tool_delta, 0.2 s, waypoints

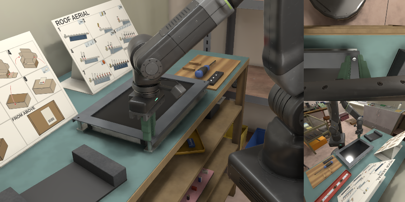R -26 491 746, 0 100 0, -42 0 -91, 15. Base. Camera 549, -2 47 88, 100 4 0

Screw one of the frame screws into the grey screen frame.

R500500500499500503485 B500500500
